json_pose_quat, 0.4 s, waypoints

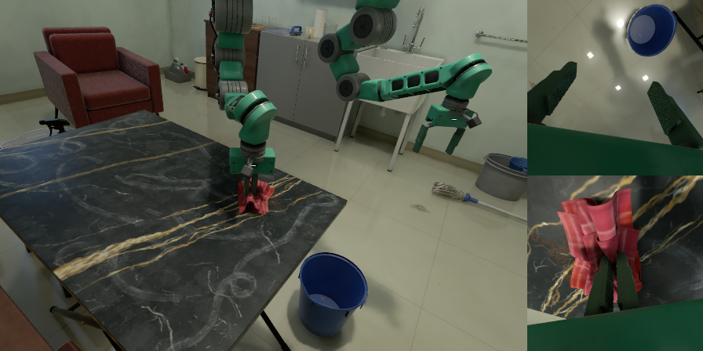R 437 -166 754, 1 1 -100, 7 -100 -1, 7. L 280 428 850, 0 0 -100, 0 -100 0, 104. Base. Camera 1068 -214 1244, -83 11 -55, 7 99 9
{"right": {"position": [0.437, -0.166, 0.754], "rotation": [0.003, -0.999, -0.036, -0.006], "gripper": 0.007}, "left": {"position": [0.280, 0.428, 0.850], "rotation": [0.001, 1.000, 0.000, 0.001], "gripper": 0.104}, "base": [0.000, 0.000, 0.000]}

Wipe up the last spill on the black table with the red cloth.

{"right": {"position": [0.400, -0.125, 0.750], "rotation": [-0.002, -0.999, -0.038, -0.001], "gripper": 0.004}, "left": {"position": [0.279, 0.428, 0.849], "rotation": [0.000, 1.000, 0.000, 0.000]}, "base": [0.000, 0.000, 0.001]}
